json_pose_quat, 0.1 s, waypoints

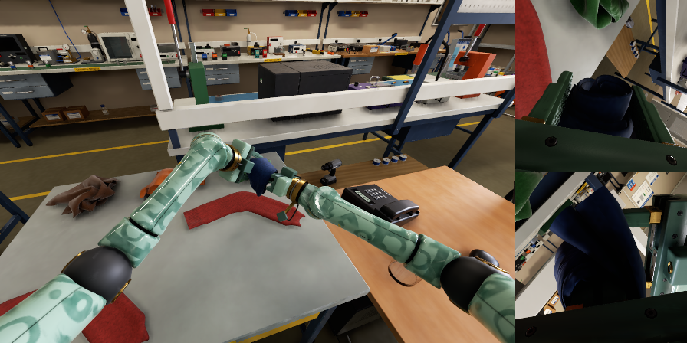R 652 -59 957, 71 70 3, -62 61 49, 5. L 679 -48 948, 54 -54 -64, 45 -46 77, 60. Base. Head -6 38. Camera 180 -9 1320, 78 -8 -61, -10 -99 0
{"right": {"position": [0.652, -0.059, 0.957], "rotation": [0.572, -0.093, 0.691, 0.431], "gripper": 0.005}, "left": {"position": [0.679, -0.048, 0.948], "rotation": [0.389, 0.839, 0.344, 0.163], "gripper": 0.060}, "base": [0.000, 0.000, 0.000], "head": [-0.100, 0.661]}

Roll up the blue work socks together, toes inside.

{"right": {"position": [0.651, -0.058, 0.957], "rotation": [0.569, -0.092, 0.694, 0.432]}, "left": {"rotation": [0.390, 0.838, 0.343, 0.165], "gripper": 0.054}, "base": [0.000, -0.001, 0.000], "head": [-0.099, 0.664]}
